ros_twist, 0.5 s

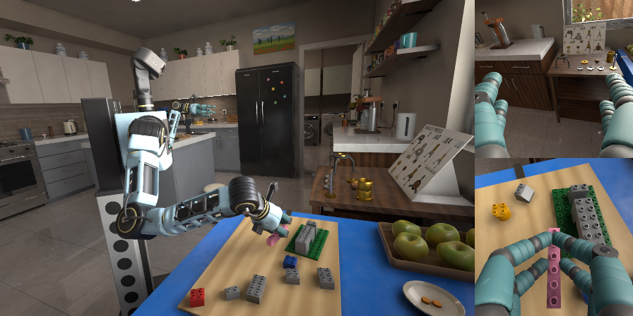R 427 -454 86, 58 41 -71, 58 -81 0, 0, tips 19 -7 129, 19 4 128, -19 13 131, -19 -13 131. L 377 422 424, 91 -38 -19, -40 -90 -14, 112, tips 19 66 131, 19 -66 131, -19 -66 131, -19 66 131. Base. Camera 180 -997 439, 23 95 -23, 97 -25 -6

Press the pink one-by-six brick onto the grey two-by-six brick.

right_twist: {linear: {x: 0.056, y: -0.002, z: 0.022}, angular: {x: 0.00, y: 0.01, z: -0.74}}
right_gripper: {position: 0.000}
right_thumb: {thumb_x: 0.000, thumb_y: 0.014, thumb_z: -0.007}
right_index: {index_x: 0.000, index_y: -0.023, index_z: -0.011}
right_middle: {middle_x: 0.000, middle_y: -0.018, middle_z: -0.009}
right_ring: {ring_x: 0.000, ring_y: 0.018, ring_z: -0.009}
left_twist: {linear: {x: 0.000, y: 0.000, z: 0.000}, angular: {x: 0.00, y: 0.00, z: 0.00}}
left_gripper: {position: 0.112}
left_thumb: {thumb_x: 0.000, thumb_y: 0.000, thumb_z: 0.000}
left_index: {index_x: 0.000, index_y: 0.000, index_z: 0.000}
left_middle: {middle_x: 0.000, middle_y: 0.000, middle_z: 0.000}
left_ring: {ring_x: 0.000, ring_y: 0.000, ring_z: 0.000}
cmd_vel: {linear: {x: 0.000, y: 0.000}, angular: {z: 0.000}}
